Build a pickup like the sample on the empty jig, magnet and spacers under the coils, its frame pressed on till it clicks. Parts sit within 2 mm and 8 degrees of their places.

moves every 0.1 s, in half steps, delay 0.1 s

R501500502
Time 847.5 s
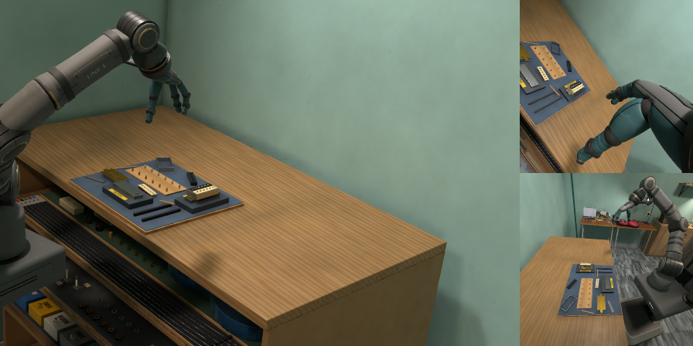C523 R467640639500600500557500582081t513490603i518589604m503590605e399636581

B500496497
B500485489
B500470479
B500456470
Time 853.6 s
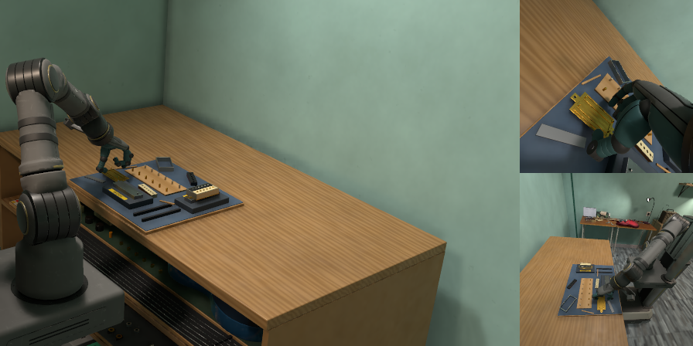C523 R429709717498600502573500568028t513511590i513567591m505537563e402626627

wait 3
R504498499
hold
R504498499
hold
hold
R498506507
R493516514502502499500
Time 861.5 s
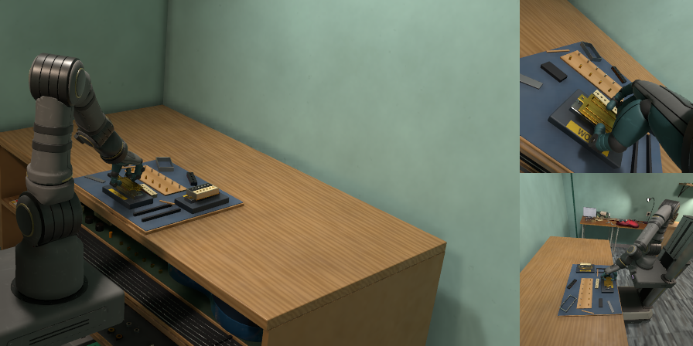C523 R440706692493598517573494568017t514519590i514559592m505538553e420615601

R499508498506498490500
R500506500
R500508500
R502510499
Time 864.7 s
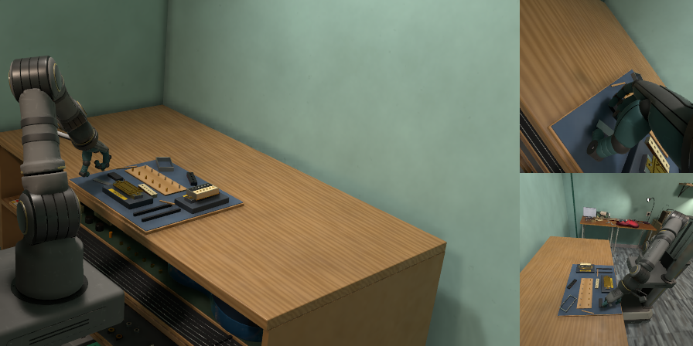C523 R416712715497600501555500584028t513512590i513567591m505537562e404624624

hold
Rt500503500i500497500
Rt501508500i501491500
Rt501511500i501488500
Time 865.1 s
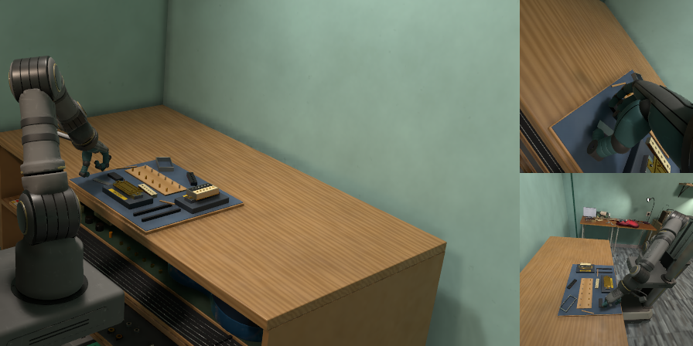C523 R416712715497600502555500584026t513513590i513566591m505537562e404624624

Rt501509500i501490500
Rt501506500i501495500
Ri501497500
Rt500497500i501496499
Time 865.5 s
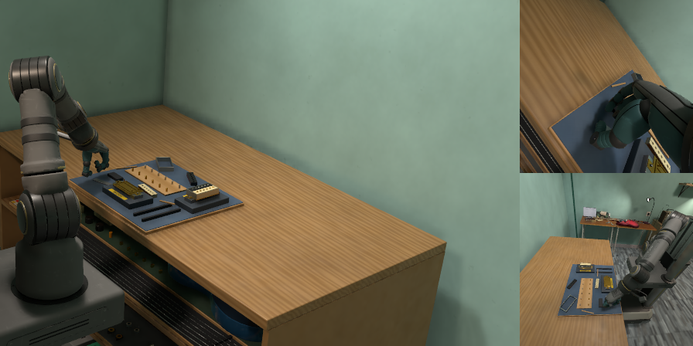C523 R417712715497600502555500584010t514524591i515555591m505537562e404624624

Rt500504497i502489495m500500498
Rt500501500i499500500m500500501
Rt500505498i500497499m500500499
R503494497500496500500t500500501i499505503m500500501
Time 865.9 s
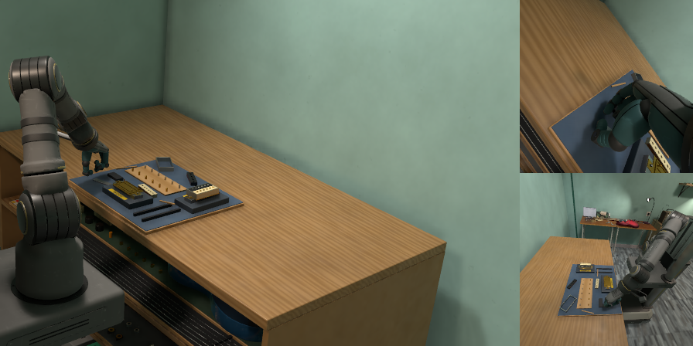C523 R417712715497600502555500584005t514526590i516549590m505537562e404624624

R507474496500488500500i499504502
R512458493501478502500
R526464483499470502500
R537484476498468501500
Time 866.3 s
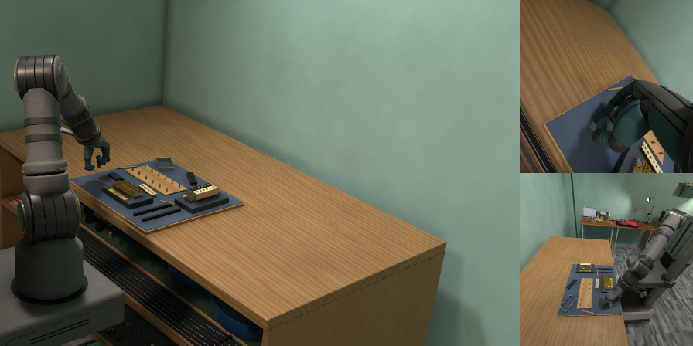C523 R418707714496600502546500589007t514526590i515553592m505537562e407622621

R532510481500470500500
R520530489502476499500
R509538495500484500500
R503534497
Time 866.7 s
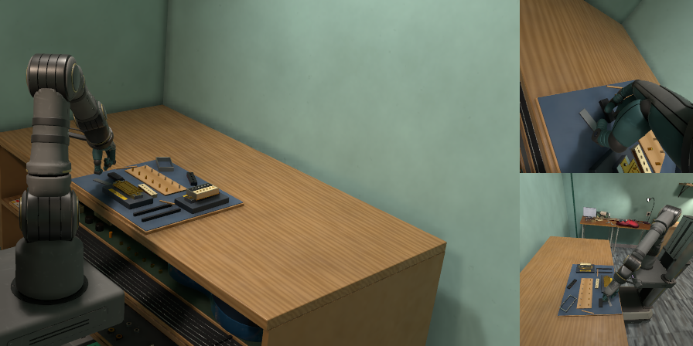C523 R423709711497600501530500596007t514526590i515554592m505537562e414620619

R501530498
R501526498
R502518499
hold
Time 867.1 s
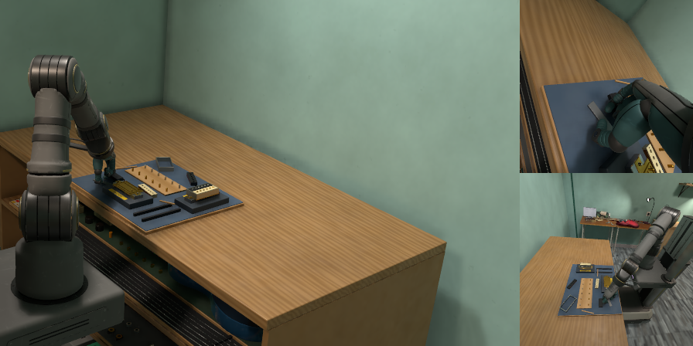C523 R423715711497600500528500596007t514526590i515554592m505537562e414621622

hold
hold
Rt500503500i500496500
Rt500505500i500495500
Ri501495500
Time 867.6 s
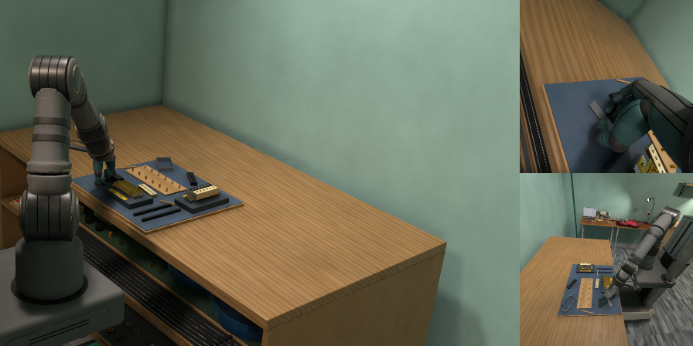C523 R423715711497600501528500596005t514527590i515552592m505537562e414622622

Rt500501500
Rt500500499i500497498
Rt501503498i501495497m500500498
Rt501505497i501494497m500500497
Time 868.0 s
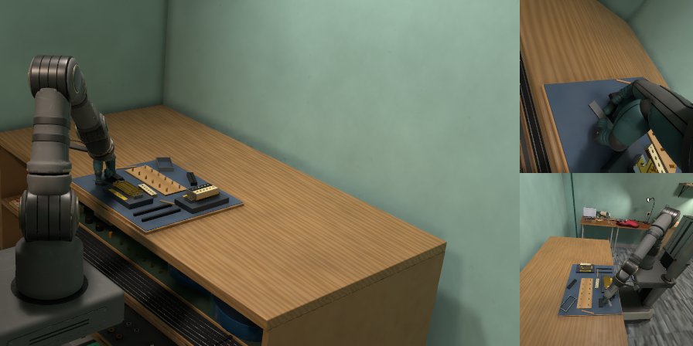C523 R423715711497600501528500596003t514528591i515549592m505537562e414622622

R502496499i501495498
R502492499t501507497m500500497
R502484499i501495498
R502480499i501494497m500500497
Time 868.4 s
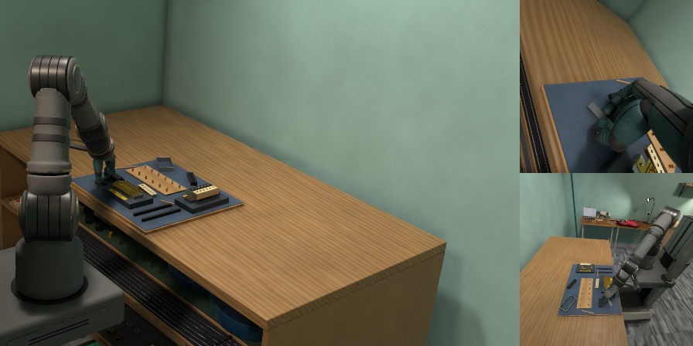C523 R423715711497600501528500596003t515528590i515549592m505537558e414621622

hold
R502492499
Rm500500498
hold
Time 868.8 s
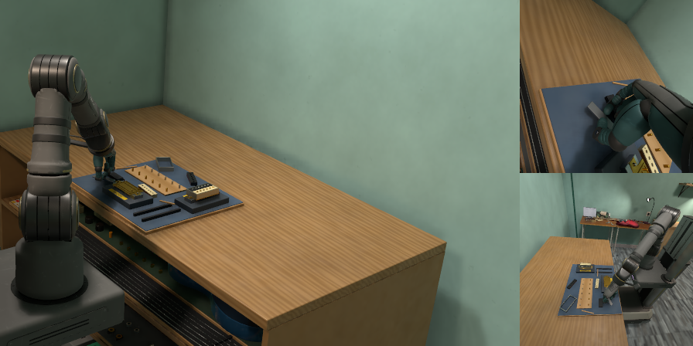C523 R423712711497600501528500596002t515528590i515549592m505537556e415621621

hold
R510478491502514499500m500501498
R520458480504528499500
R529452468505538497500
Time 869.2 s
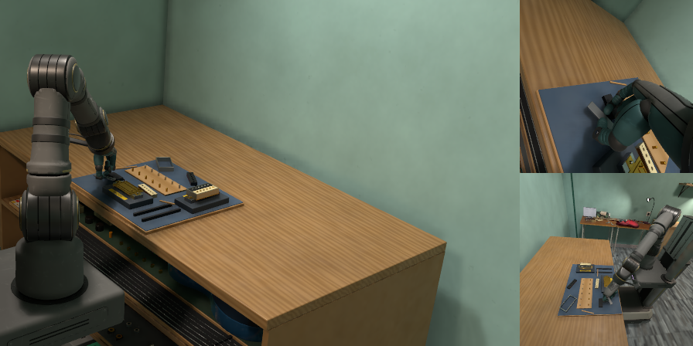C523 R424710710497600501533500595003t515528591i515549592m505537554e414621620

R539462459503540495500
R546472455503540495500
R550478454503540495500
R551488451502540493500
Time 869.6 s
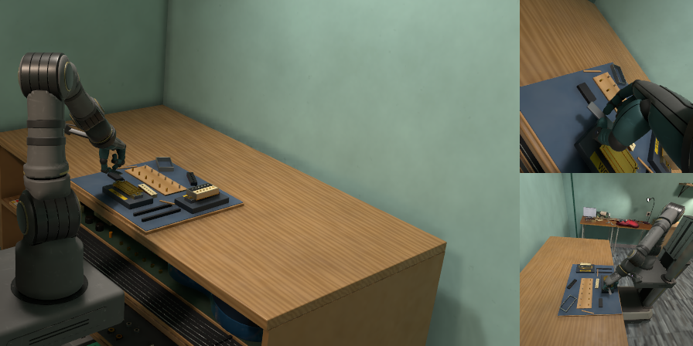C523 R431703703500600504555496583003t515528591i515549592m505538553e413618611

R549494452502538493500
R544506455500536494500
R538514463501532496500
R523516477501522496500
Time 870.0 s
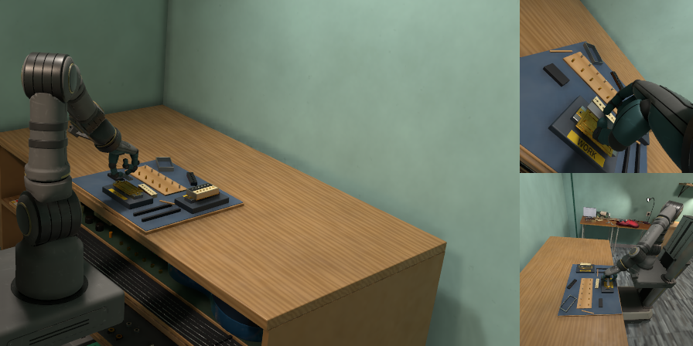C523 R439703694505600505574493567003t515528591i515549592m505538553e416616606

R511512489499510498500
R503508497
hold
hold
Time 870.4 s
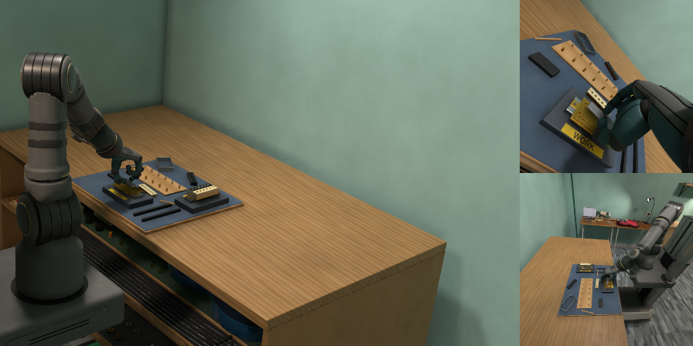C523 R441705692506600505578492562003t515528591i515549592m505538553e415616607

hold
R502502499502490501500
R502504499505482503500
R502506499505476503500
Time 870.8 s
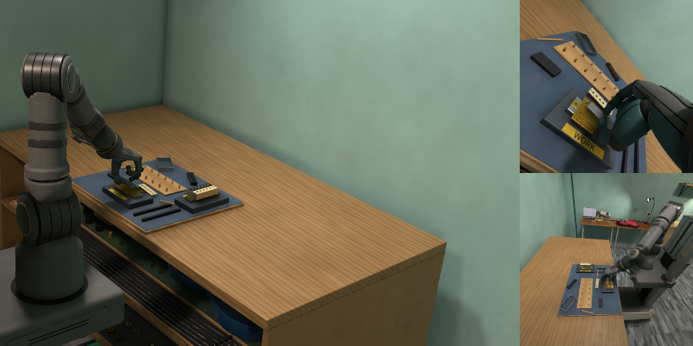C523 R441706692506600506576492565003t515528591i515549592m505538553e415616607

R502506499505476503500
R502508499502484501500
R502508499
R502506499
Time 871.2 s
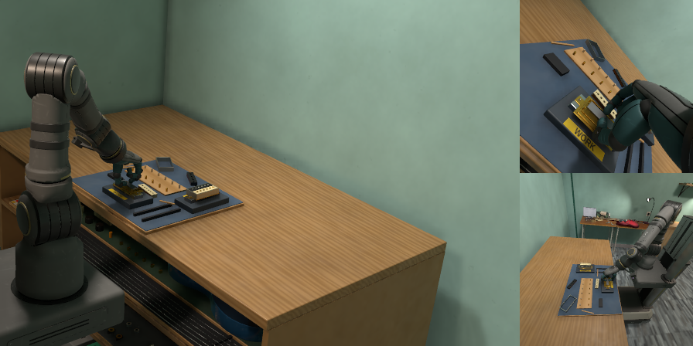C523 R441707692504600509567491574003t515528591i515549592m505538553e417616604

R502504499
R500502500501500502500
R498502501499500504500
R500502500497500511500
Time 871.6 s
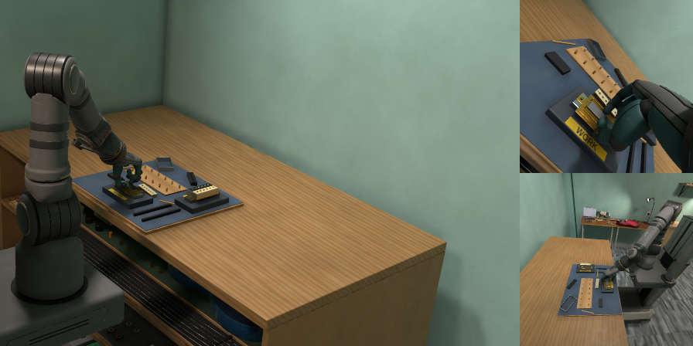C523 R441708693503600509567491574003t515528591i515549592m505538553e417616605

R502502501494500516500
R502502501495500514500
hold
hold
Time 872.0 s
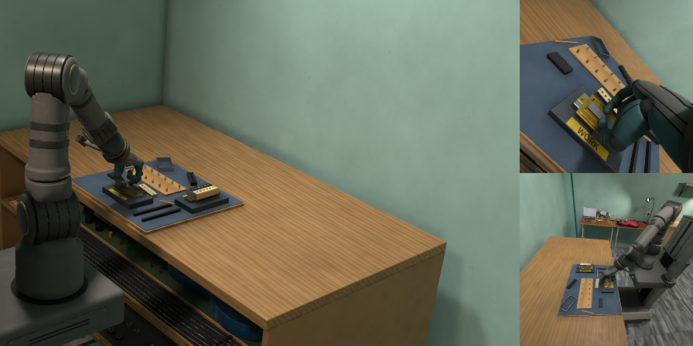C523 R441708693495600506567499574003t515528590i515549592m505538553e417616606

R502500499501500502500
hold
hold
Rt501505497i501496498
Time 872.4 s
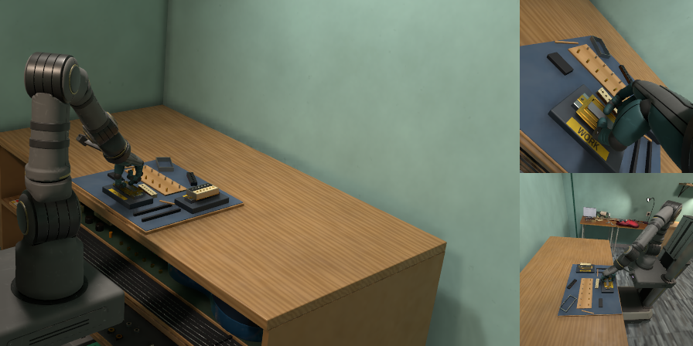C523 R441708693494600506567499574003t515528590i515549592m505538553e417616606

Rt500502499i500499499
Rt500499500i500501500
Rt500498500
Rt500497500i500502500
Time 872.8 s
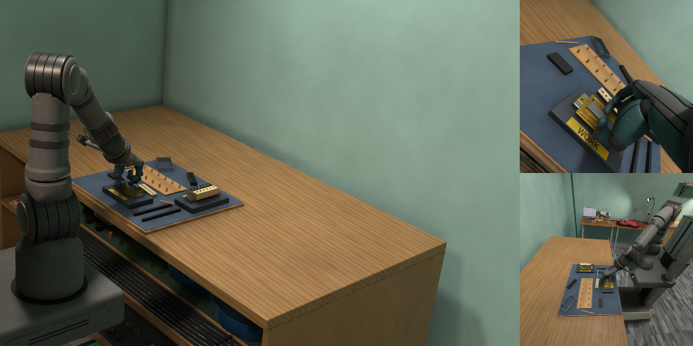C523 R441708693494600506567499574003t515528590i515549592m505538553e417616606

Ri500503500
hold
hold
R502498499
R502492499
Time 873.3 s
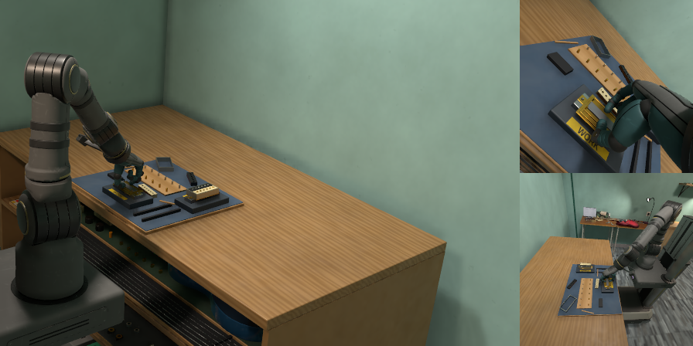C523 R441708693494600506567499574007t515525590i515552591m505538553e417616606

R501484502500498500500i499501500m500500501
R497480519500484500500t500501500m500499504
R492480539499470498500m500500505
R488486555499460498500m500500505
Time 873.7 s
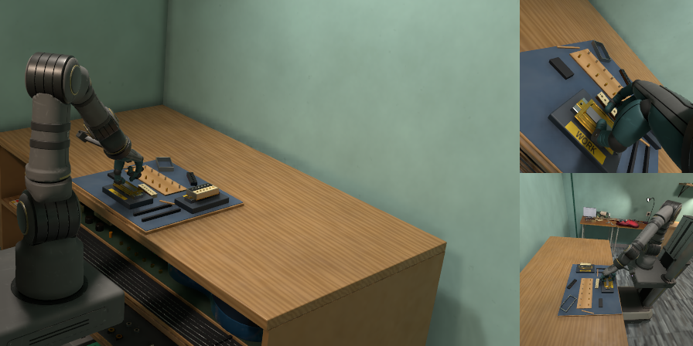C523 R440706695494600506563499578007t515526590i515553592m505537555e418616605

R485490560500456500500m500500505
R485496560500456500500m500499504
R485498560500456500500m500500502
R485502560499456498500m500500501
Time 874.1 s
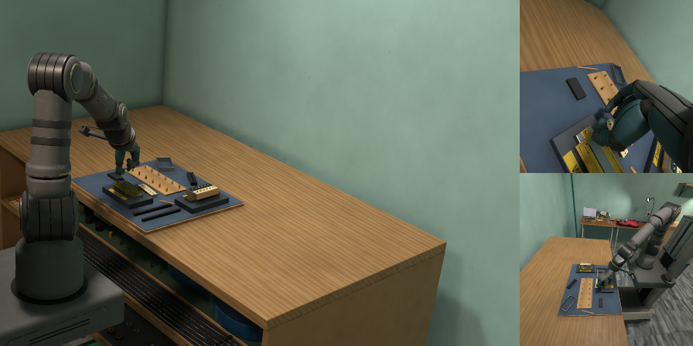C523 R437704706494600503540499592006t515526590i515553592m505537561e417618612

R485502560500456500500m500500501
R485504560500456500500
R485506560500456500500
R483508560499456498500
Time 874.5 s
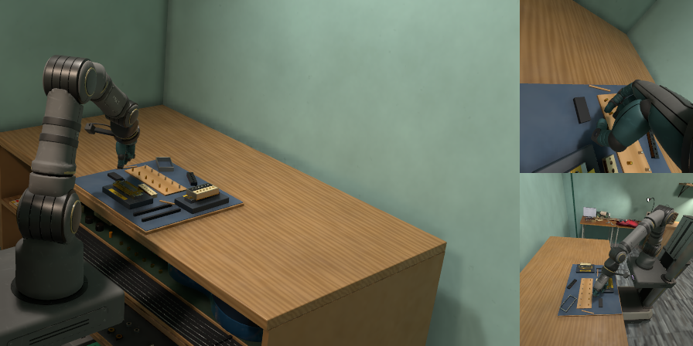C523 R434705717494600501512500599006t515526590i515553592m505536562e422621621

R483508560502456499500e527536555
R484512558502456499500e527540555
R486516556502456499500
R487524551499458498500
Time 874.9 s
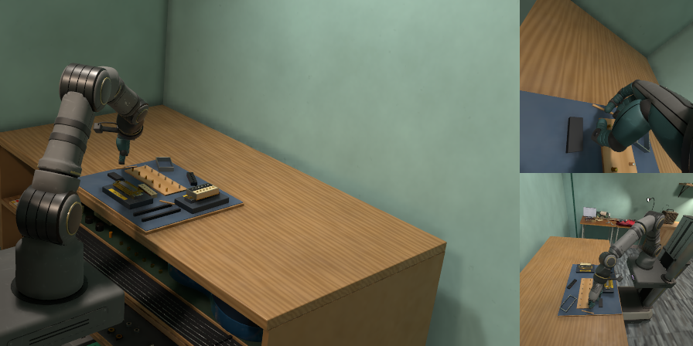C523 R431707729495600499484500599006t515526590i515553592m505536562e427628632

R489530544499460498500
R493522529502472499500
R499510511
hold
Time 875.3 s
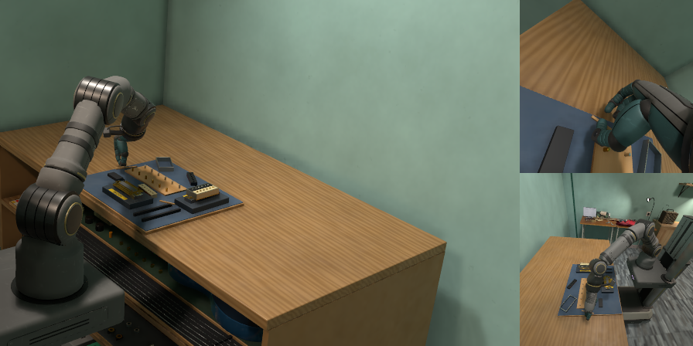C523 R429712736496600498462501592006t515526590i515553592m505536562e432637641

hold
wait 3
R500498500
hold
hold
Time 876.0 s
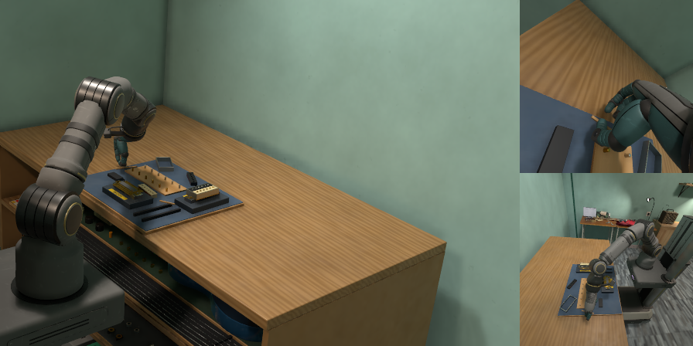C523 R429712736496600499462500592006t515526590i515553592m505536562e432637641

hold
R501508498t500502500i500498500
R503514497t500503499i501496499
R503518497t500501500i500498500
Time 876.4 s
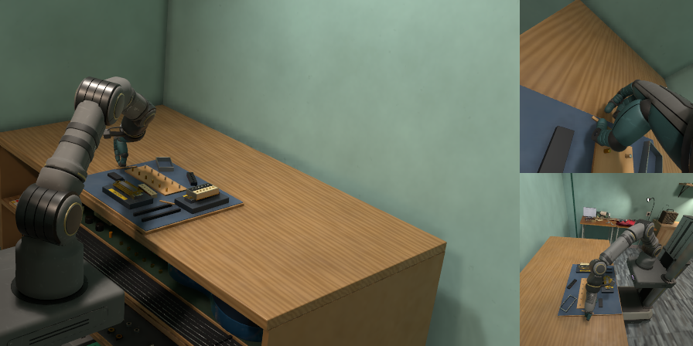C523 R429713736496600499462500592005t515527590i515552592m505536562e432637641

R501516498t500503499i500496498
Rt501508497i502492496m500500497
Rt500499501i500501501m500500501
Rm500500501
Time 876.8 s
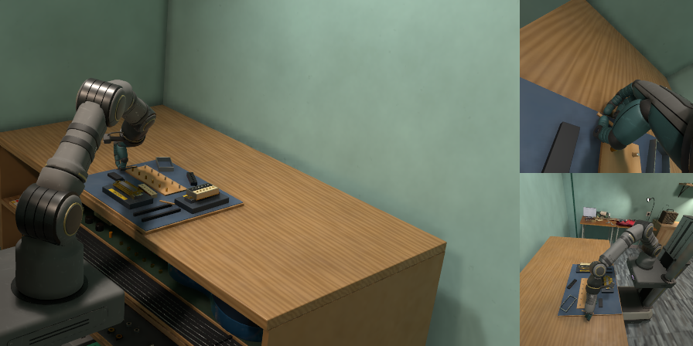C523 R429715736496600498462500592000t515532588i516546589m505537561e433638642

hold
hold
Rt500505500i500495500
Rt500506500
Ri501495500
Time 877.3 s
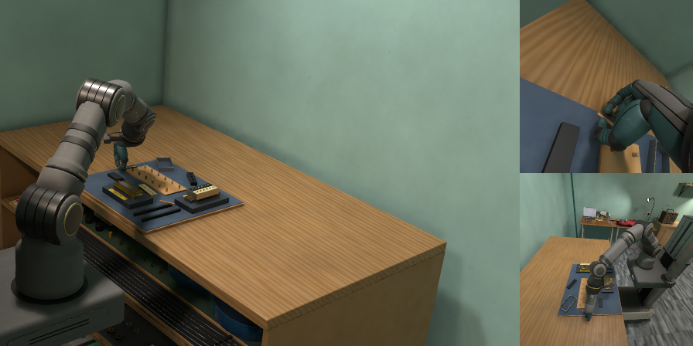C523 R429715736496600499462500592002t515529591i515550592m505536562e433638642

Rt500504500i501495499
Rt500503500
R502496499t500500499i500498499
R502490499t500502497i500496497m500500499
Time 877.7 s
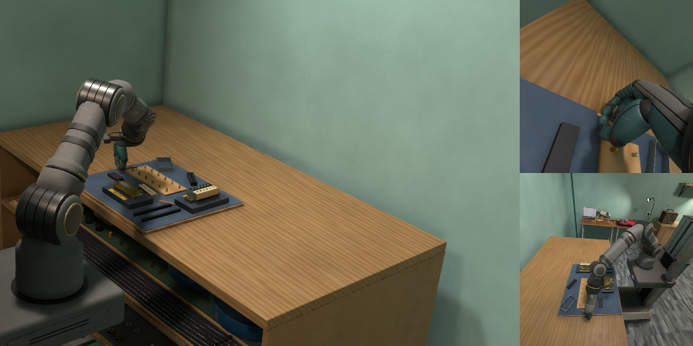C523 R429715736496600499462500592000t515533591i516545593m505536562e433638642

R502482499t501505496i501494496m500500497
R501480498
Rt501506497m500500497
Rm500500497
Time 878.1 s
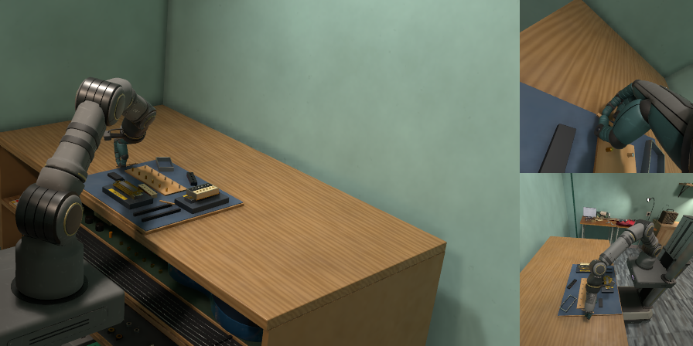C523 R429713736496600499462500593000t515532590i516545592m506537560e433638641

hold
Rm500500497
hold
R501492496498508499500
R503478489494522500500m500500498
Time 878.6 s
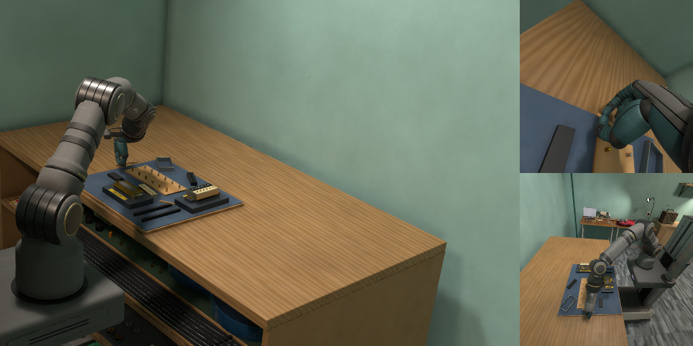C523 R429712736496600498462500593000t515532590i516545592m506537556e433637641

R507468480493534498500
R511468470491540498500
R515474465491540498500m500501499
R516480460492540500500
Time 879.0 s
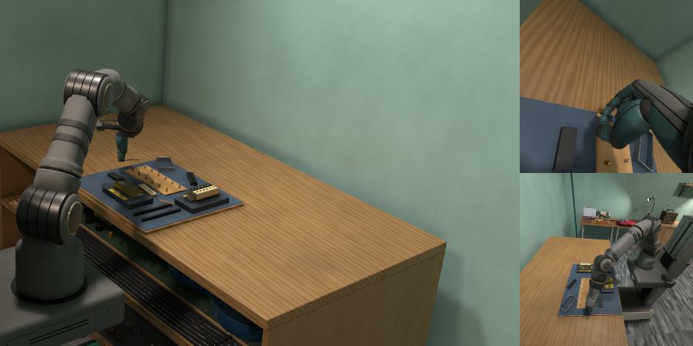C523 R430707732496600494483505598000t515532590i516545592m506537554e427632638

R516484460492540500500
R516486459492540500500
R516488459490540501500
R516490459490540501500
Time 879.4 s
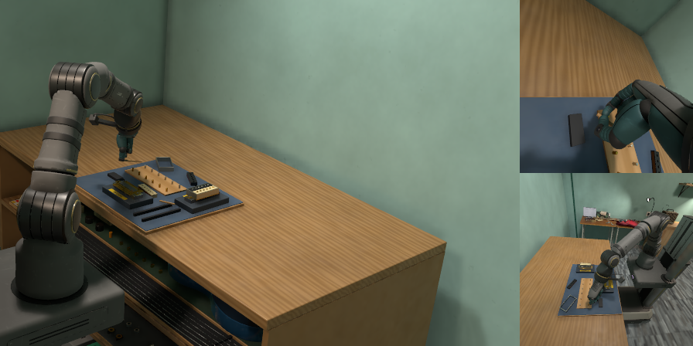C523 R433704723494599490512511599000t515532590i516545592m506538553e420626630

R516492459490540501500
R518494458490540503500
R517494456490540503500
R517496456493540504500
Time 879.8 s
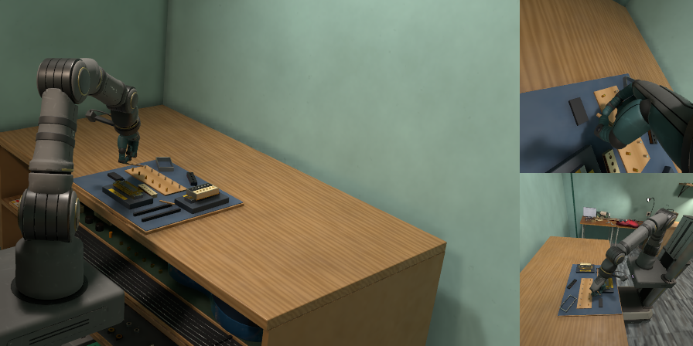C523 R436703716490599486534517593000t515532590i516545592m506538553e417624627

R517496456493540504500
R518498458493540504500
R518500458491540505500
R517502456491540505500
